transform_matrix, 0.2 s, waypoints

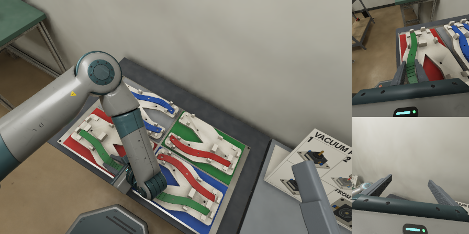R 457 -305 569, 87 50 -7, 47 -85 -24, 128. L 388 123 22, 4 75 -66, 100 -6 0, 30. Base. Camera 290 -113 803, 46 14 -88, 49 -86 13
right matrix: 0.178 0.469 0.865 0.457 -0.173 -0.851 0.496 -0.305 0.969 -0.238 -0.071 0.569; gripper: 0.128
left matrix: 0.041 0.998 0.044 0.388 0.656 -0.060 0.752 0.123 0.754 -0.002 -0.657 0.022; gripper: 0.030
base: 0.000 0.000 0.000

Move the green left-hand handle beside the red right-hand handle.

right matrix: 0.180 0.468 0.865 0.457 -0.171 -0.851 0.496 -0.305 0.969 -0.237 -0.073 0.569
left matrix: 0.050 0.997 0.060 0.391 0.654 -0.078 0.752 0.122 0.755 0.001 -0.656 0.045; gripper: 0.020
